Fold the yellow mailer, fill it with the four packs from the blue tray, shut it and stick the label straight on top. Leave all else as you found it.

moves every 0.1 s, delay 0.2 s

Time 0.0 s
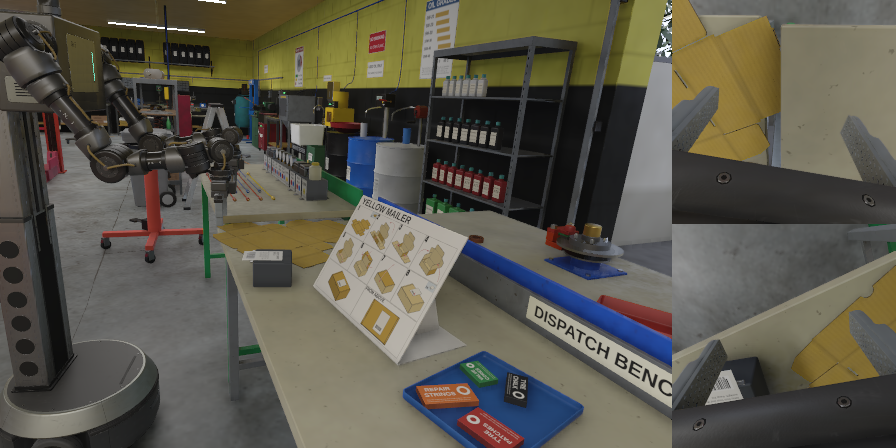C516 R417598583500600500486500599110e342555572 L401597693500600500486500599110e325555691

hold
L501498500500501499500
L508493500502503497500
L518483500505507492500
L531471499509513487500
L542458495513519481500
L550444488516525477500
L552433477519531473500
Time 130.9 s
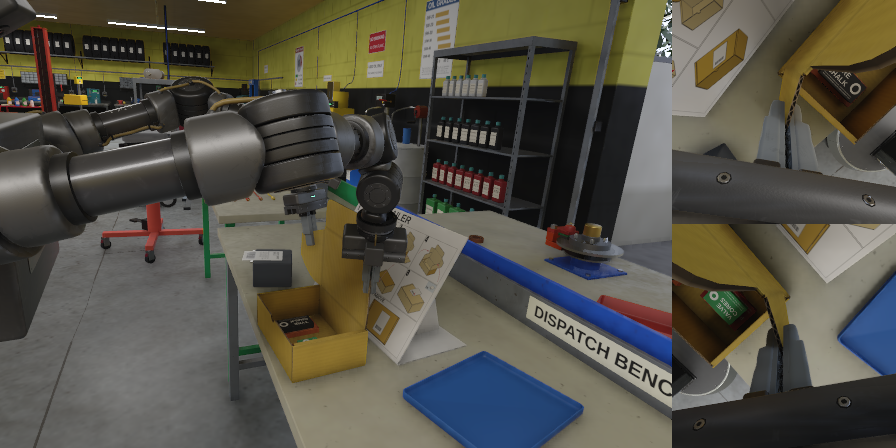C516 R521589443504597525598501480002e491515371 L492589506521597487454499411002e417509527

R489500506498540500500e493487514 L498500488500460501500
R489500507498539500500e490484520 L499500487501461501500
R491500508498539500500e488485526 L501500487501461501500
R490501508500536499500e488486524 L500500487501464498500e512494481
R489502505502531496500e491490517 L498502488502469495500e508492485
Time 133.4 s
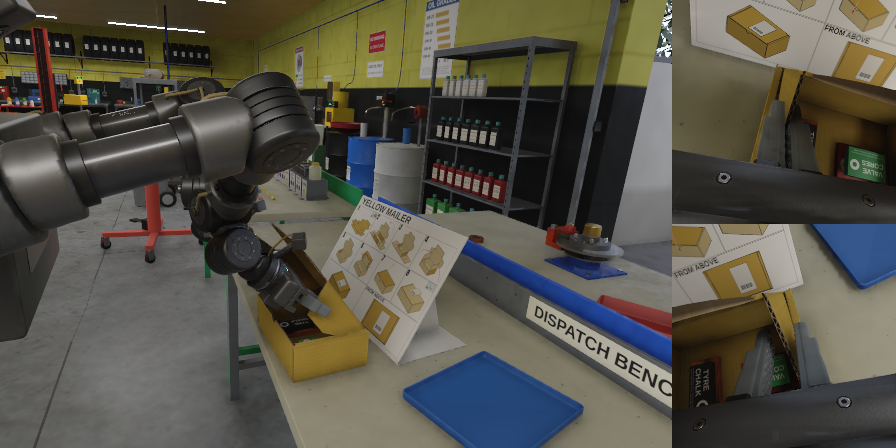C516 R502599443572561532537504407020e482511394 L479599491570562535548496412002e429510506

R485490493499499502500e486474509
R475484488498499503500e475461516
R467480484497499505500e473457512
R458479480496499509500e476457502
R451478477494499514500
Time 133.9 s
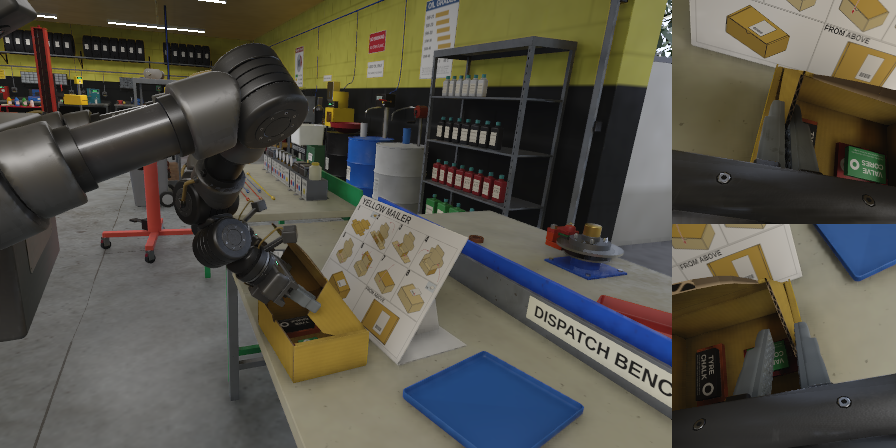C516 R494594439569565532538504408020e475499398 L479599491570562535548496412002e429510506

R451476479492499518500
R456474486492498522500
R479469508492496527500
R502462530494494532500e530500429
R520456546496492535500
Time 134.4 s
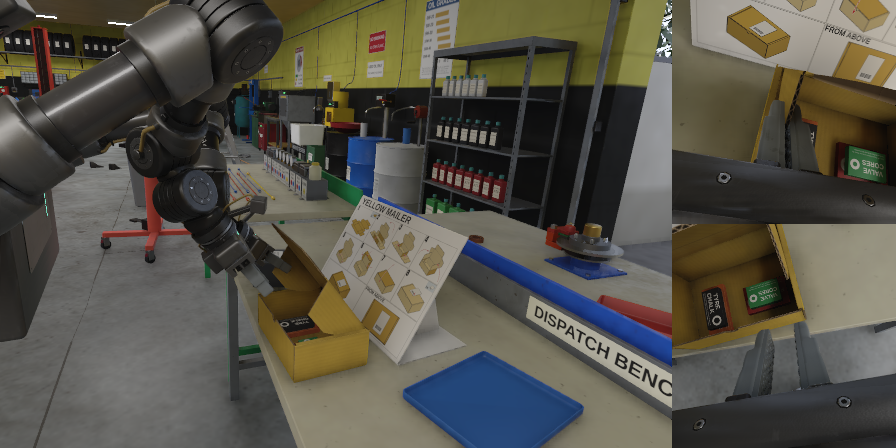C516 R473582433546585525539506408020e472482383 L479599491570562535548496412002e429510506

R525456550497491535500
R523461545498492531500
R517468537498494524500
R510481522499497515500
hold
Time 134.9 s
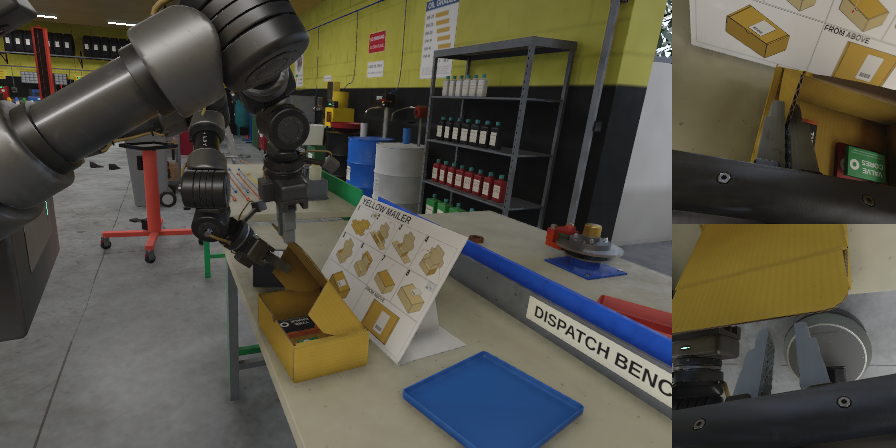C516 R484564453494597523543523413020e478486374 L479599491570562535548496412002e429510506

R501498501
hold
hold
R499504500
R498508500
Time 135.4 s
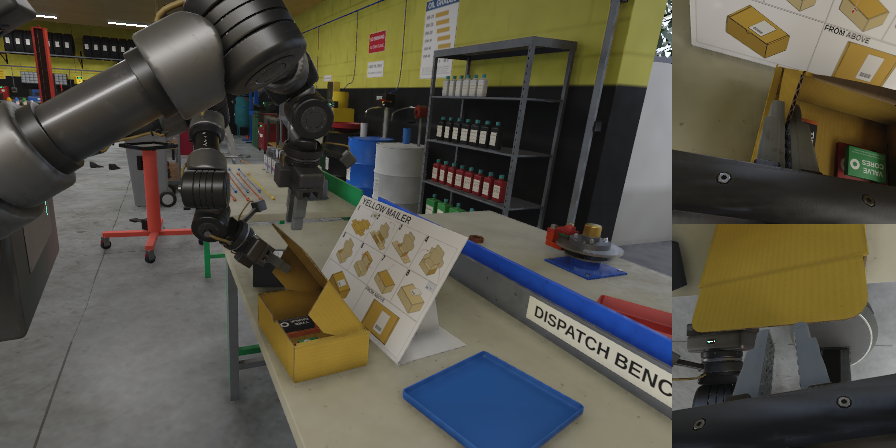C516 R485562455489597523542526413020e478487377 L479599491570562535548496412002e429510506

R497513499500500501500
R496515498
R493517496501500498500
R490516495503500493500
R489513495504500491500
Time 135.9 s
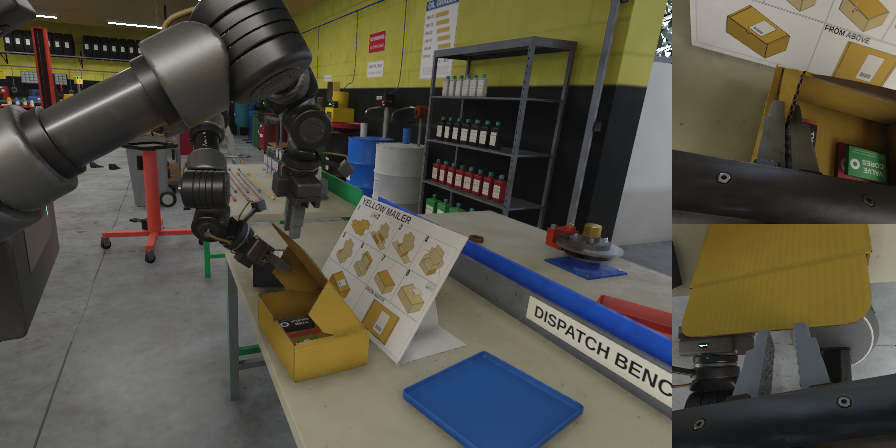C516 R483568454490597524542526413020e480490376 L479599491570562535548496412002e429510506

R492510496504500492500
R495506497503500495500
hold
R499502499
hold
